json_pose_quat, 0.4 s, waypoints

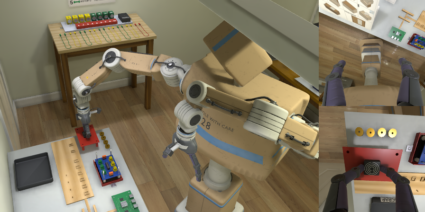R 209 -673 905, 0 1 -100, 41 91 1, 34, tips 0 -25 146, 0 25 146. L 284 -21 1233, 0 0 -100, 0 -100 0, 126, tips 0 75 146, 0 -74 147. Base. Camera 925 390 2095, -60 -50 -62, -66 75 5
{"right": {"position": [0.209, -0.673, 0.905], "rotation": [0.003, -0.209, -0.978, -0.004], "gripper": 0.034, "thumb": [0.000, -0.025, 0.146], "index": [0.000, 0.025, 0.146]}, "left": {"position": [0.284, -0.021, 1.233], "rotation": [0.001, -1.000, 0.000, 0.001], "gripper": 0.126, "thumb": [0.000, 0.075, 0.146], "index": [0.000, -0.074, 0.147]}, "base": [0.000, 0.000, 0.000]}

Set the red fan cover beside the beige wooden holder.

{"right": {"position": [0.208, -0.673, 0.903], "rotation": [0.000, -0.210, -0.978, -0.001], "gripper": 0.019, "thumb": [0.000, -0.008, 0.140], "index": [0.000, 0.001, 0.137]}}
